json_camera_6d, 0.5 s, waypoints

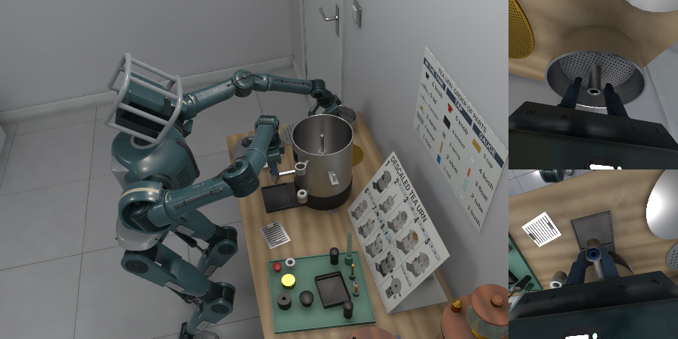R 70 -3 1766, 12 69 71, -16 -69 70, 27. L 362 -219 2090, 53 48 70, -31 -66 68, 42. Base. Camera 1432, -11 -69 -71
{"right": {"position": [0.070, -0.003, 1.766], "rotation": [-0.979, 0.200, -0.032, -0.164, -0.692, 0.703], "gripper": 0.027}, "left": {"position": [0.362, -0.219, 2.090], "rotation": [-0.790, 0.579, 0.202, -0.310, -0.661, 0.683], "gripper": 0.042}, "base": [0.000, 0.000, 0.000]}

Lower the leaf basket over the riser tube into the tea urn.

{"right": {"position": [0.070, -0.003, 1.766], "rotation": [-0.979, 0.199, -0.033, -0.164, -0.692, 0.703], "gripper": 0.027}, "left": {"position": [0.362, -0.219, 2.090], "rotation": [-0.790, 0.580, 0.202, -0.311, -0.661, 0.683], "gripper": 0.010}, "base": [0.000, 0.000, 0.000]}
